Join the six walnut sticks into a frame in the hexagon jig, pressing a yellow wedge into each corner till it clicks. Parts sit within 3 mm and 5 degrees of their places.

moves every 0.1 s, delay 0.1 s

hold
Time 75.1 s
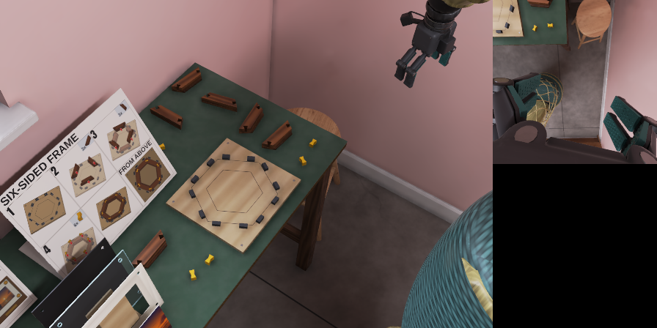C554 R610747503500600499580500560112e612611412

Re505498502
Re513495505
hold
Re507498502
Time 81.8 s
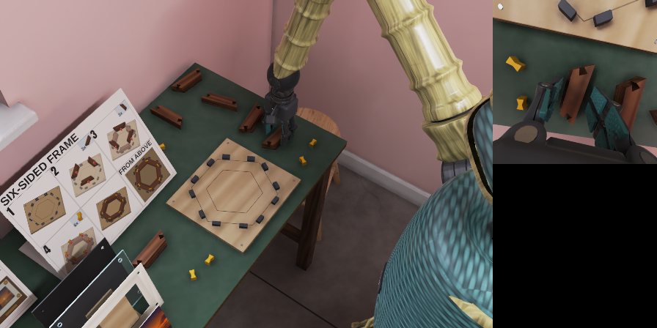C554 R527822517500600500425500566052e556649493

hold
hold
R500499500500500500463
hold
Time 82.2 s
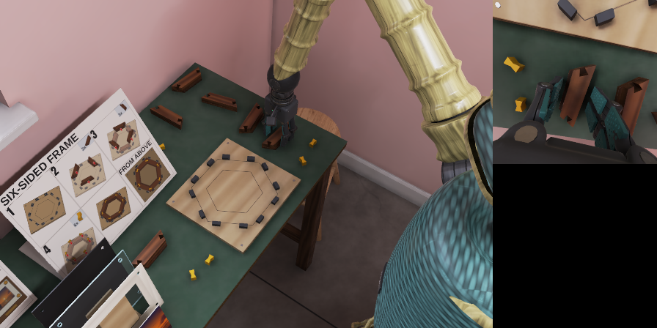C554 R527823517500600500425500566052e555650494

hold
hold
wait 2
R500488499
R499476497500502500500
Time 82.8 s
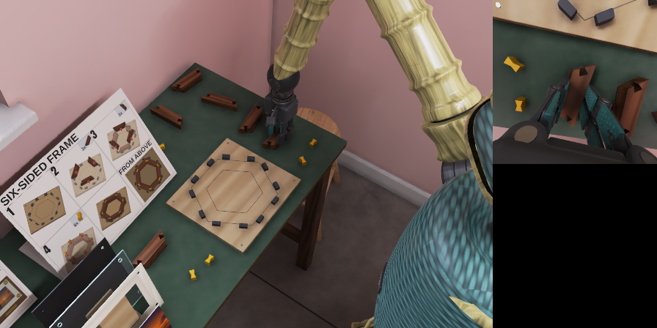C554 R527823517500600500425500566029e555650494

R497468489500515500500e501475473
R495469479500529500500e491474462
R491478472500539499500e483480459
R490489468500545499500e476489460
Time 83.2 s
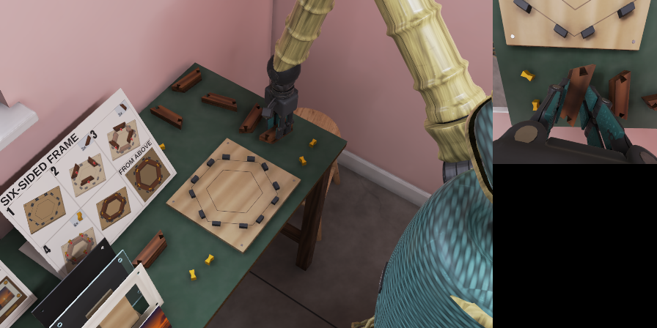C554 R526811513499600500441500581029e556640484

R490496467499548500500e474494461
R491499466499549501500e475496462
R491499466500549500500e476498462
R490500466500548500500e476499462
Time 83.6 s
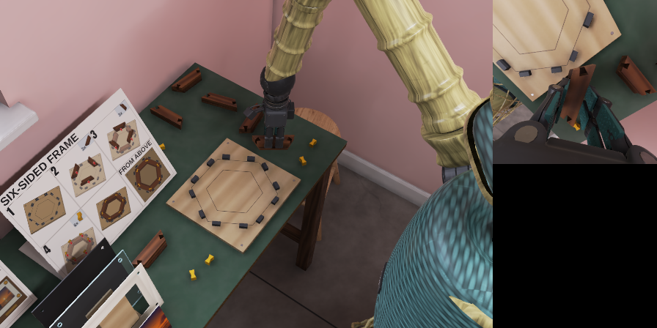C554 R522808499500600500508500600029e545637466

R490501467499547500500e477501462
R491502469499545501500e479503463
R492504472499540501500e482505467
R494506476499534500500e484506475
